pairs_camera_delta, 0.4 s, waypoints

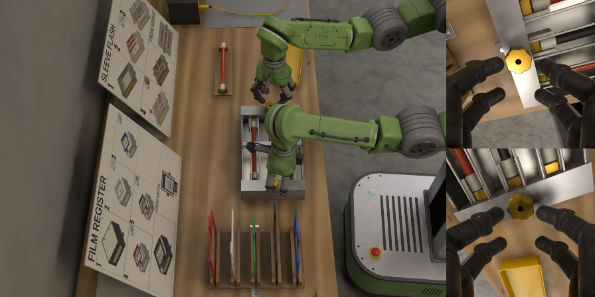R 141 -146 1587, 5 54 84, -94 -26 22, 32, tips 18 -24 147, 18 24 147, -18 24 147, -18 -24 147. L 149 80 1440, 4 54 84, 31 -80 51, 33, tips 18 24 146, 18 -25 147, -18 -25 147, -18 24 147. Base. Camera 1349, -4 -54 -84

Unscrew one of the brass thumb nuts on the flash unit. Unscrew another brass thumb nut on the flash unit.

R: position x=+0 y=+8 z=+14 rotation rx=-0.2 ry=-1.4 rz=-1.3 grip=-22 thumb thumb_x=+0 thumb_y=+5 thumb_z=+0 index index_x=+0 index_y=-2 index_z=+0 middle middle_x=+0 middle_y=-9 middle_z=+0 ring ring_x=+0 ring_y=+9 ring_z=+0 | L: position x=+0 y=+8 z=+12 rotation rx=+0.1 ry=+0.3 rz=+0.0 grip=-11 thumb thumb_x=+0 thumb_y=-9 thumb_z=+0 index index_x=+0 index_y=+2 index_z=+0 middle middle_x=+0 middle_y=+8 middle_z=+0 ring ring_x=+0 ring_y=-8 ring_z=+0 | base forward=+0 left=+0 turn_left=+0.0
